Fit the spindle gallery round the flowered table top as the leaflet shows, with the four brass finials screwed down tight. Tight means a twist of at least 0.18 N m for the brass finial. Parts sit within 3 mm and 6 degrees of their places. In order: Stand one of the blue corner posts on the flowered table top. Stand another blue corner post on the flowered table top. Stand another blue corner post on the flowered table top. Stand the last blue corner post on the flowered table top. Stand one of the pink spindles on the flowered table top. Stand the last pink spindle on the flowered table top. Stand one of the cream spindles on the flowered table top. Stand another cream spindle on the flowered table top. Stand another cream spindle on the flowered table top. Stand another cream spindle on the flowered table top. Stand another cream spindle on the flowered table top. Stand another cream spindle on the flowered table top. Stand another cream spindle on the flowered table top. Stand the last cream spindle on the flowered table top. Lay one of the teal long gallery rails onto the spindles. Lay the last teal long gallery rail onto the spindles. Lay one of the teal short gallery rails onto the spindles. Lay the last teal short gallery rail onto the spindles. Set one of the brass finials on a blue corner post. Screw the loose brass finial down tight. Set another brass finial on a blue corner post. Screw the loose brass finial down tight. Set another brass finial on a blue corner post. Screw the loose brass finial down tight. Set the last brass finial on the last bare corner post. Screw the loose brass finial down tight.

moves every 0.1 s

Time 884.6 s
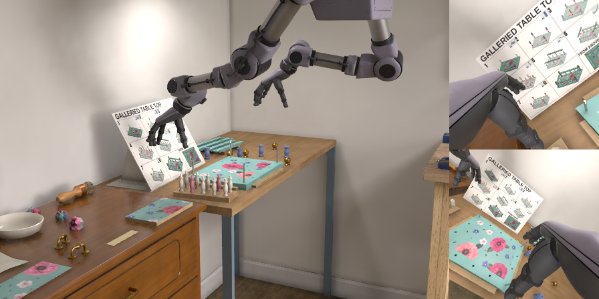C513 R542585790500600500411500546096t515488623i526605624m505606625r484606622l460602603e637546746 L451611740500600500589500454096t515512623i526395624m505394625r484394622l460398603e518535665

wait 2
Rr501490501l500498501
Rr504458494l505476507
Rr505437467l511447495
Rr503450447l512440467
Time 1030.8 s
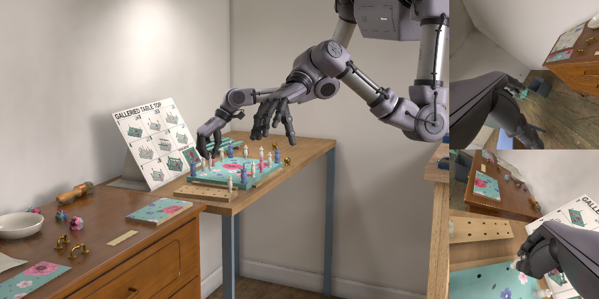C513 R485626753500600499408500460008t514534624i521557626m505556625r488543556l472540551e586563762 L528573583496593465577526558096t515512623i526395624m505394625r484394622l460398603e624570608

R499509503
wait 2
R500500500
hold
R500503500499500501500
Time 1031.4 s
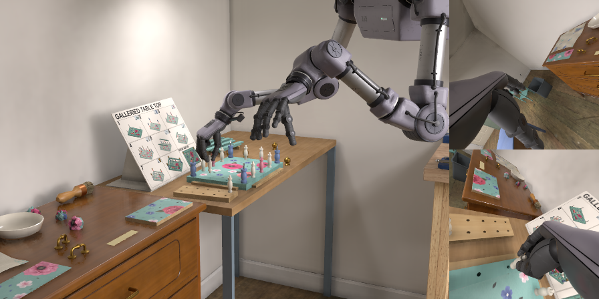C513 R484628754500600500408500461008t514534624i521557626m505556625r488543556l472540551e585563762 L528573583496593465577526558096t515512623i526395624m505394625r484394622l460398603e624570608

R500505500498500501500
R500506501498500501500
R500505501497500501500
R500505501497500501500
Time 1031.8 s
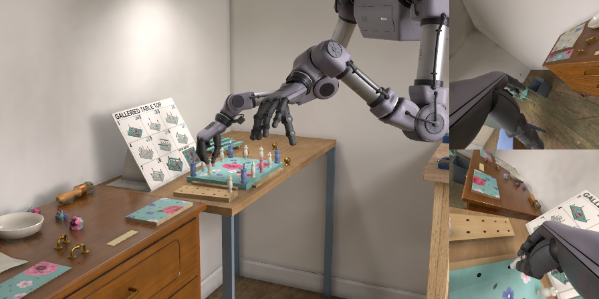C513 R484630754499600497408497461008t514534624i521557626m505556625r488543556l472540551e585563762 L528573583496593465577526558096t515512623i526395624m505394625r484394622l460398603e624570608

R500506501497500501500
R500506501
R500506500
R500506500
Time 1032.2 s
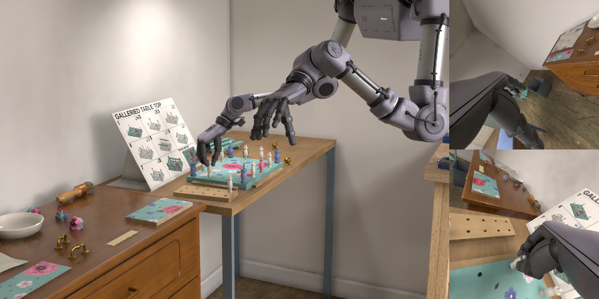C513 R484632754498600494408496461008t514534624i521557626m505556625r488543556l472540551e584563762 L528573583496593465577526558096t515512623i526395624m505394625r484394622l460398603e624570608

R500506500
R500505500
R500504500
R500503500
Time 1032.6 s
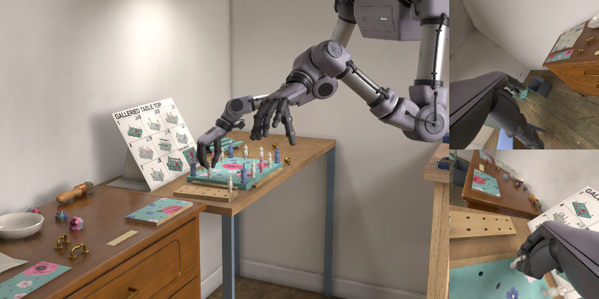C513 R484634754498600494408496461008t514534624i521557626m505556625r488543556l472540551e584563761 L528573583496593465577526558096t515512623i526395624m505394625r484394622l460398603e624570608

hold
Rt501512497i499491497
R500500500
hold
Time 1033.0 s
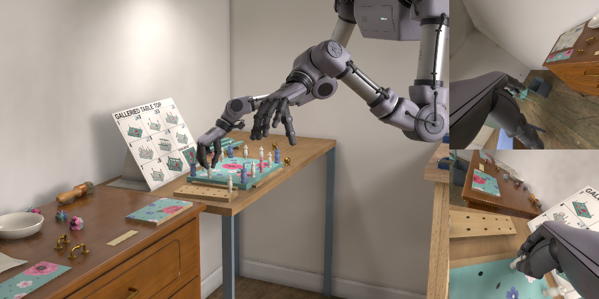C513 R484635754498600494408496461008t514534625i521556626m505556625r488543556l472540551e583563761 L528573583496593465577526558096t515512623i526395624m505394625r484394622l460398603e624570608

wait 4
Rt501508498i500494498m500497499
Rt500502500i500499500m500499500
Rt500499500i500501500m500501500
hold
Rt500499500i500501500m500501500
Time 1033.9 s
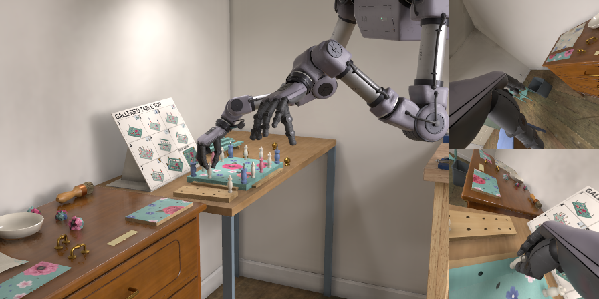C513 R484635754498600494408496461011t514531625i521558626m505557626r488543556l472540551e583563761 L528573583496593465577526558096t515512623i526395624m505394625r484394622l460398603e624570608

Ri500501500m500501500
Rt500496500i500504500m500504500
Rt501494499i501509499m500508499r500498504l500499503
Rm500508500r500497506l501498505
Rt501498499r500497507l501498506
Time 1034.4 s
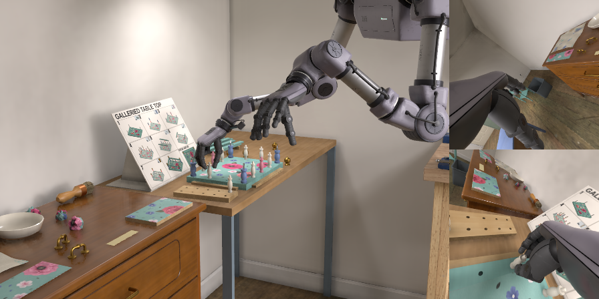C513 R484635754498600494408496461024t514526624i522565626m505564625r488541559l473539554e583563761 L528573583496593465577526558096t515512623i526395624m505394625r484394622l460398603e624570608

Rt500501500i500501500r500499506l500499505
Rt500501500
Rl500500502
R500499499r500500501
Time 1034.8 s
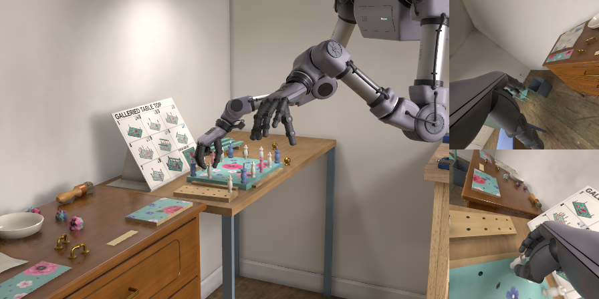C513 R484635754498600494408496461025t515527624i522566626m505566625r489540565l473538559e583563761 L528573583496593465577526558096t515512623i526395624m505394625r484394622l460398603e624570608

Rr500500501
hold
hold
R502493496
R505485490501500500500
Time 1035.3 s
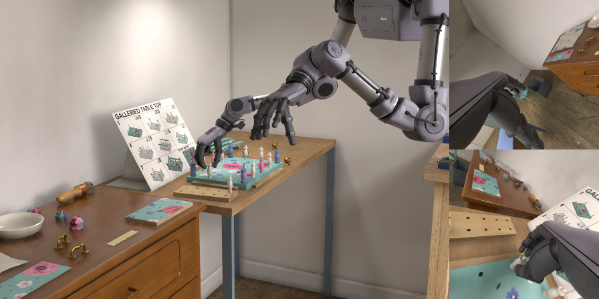C513 R484633753498600494408496461025t515527624i522566626m505566625r489540566l473538559e584563761 L528573583496593465577526558096t515512623i526395624m505394625r484394622l460398603e624570608

R511482477502500499500
R516484466
R520489457501500499500
R521493455
